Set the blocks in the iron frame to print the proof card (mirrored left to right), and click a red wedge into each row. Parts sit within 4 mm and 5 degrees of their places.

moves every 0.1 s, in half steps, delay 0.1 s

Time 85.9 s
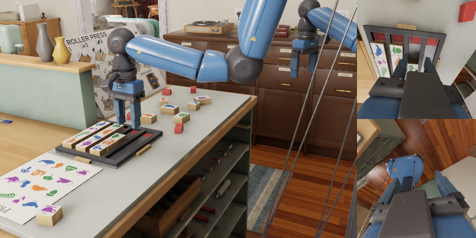C522 R614597579500600500580500560094e659560517 L464605489500600500582500443045e541560472

L577500602500524500500
L577500602501524498500
L577500602501526498500
L577500602501526498500
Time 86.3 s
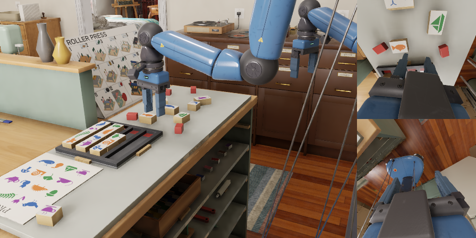C522 R614597579500600500580500560094e659560517 L482605512500600499570500429045e550561474

L577502602501524498500
L577500602501524498500
L576500604501526498500
L574500602503526500500
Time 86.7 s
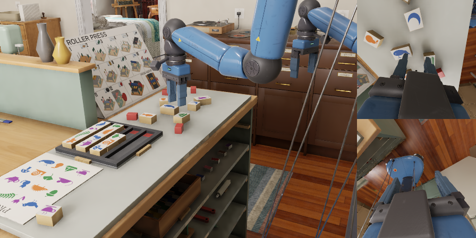C522 R614597579500600500580500560094e659560517 L499605534500600499555500417045e553561477

L572500598503524500500
L564500585501520498500
L552500569501516498500
L532502545501510498500
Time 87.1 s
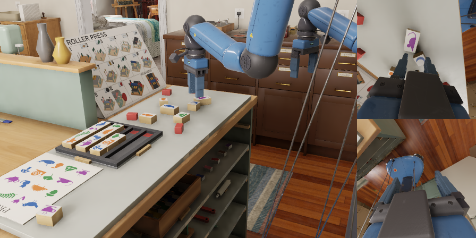C522 R614597579500600500580500560094e659560517 L514605555500600500539500408045e552560486

L514504522500506500500
L504506508
L500506500
hold
